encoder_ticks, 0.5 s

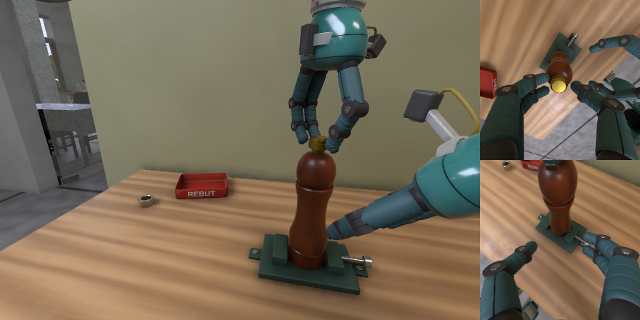R joints 53 46 -47 124 45 -70 122, 455 -34 141, 47 47 -75, 71 -71 0, 71, tips 0 -45 146, 12 43 147, -12 43 147. L joints 95 31 -62 74 87 -100 100, 518 28 224, -1 0 -100, -78 -62 0, 33, tips 0 25 145, 12 -25 147, -12 -24 147. Torso joints 478. Base. Head 20 19. Camera 196 31 293, 89 32 -33, 34 -94 0
2645,2569,1517,3463,2556,1247,3436,71,0,-45,146,12,43,147,-12,43,147,3126,2397,1340,2887,3033,912,3191,33,0,25,145,12,-25,147,-12,-24,147,478,0,0,2048,2272,2266

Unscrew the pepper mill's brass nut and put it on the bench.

2646,2569,1517,3464,2557,1247,3436,71,0,-45,146,12,44,147,-12,44,147,3131,2402,1332,2890,3043,915,2467,33,0,25,145,12,-24,146,-12,-25,146,477,0,0,2048,2272,2266
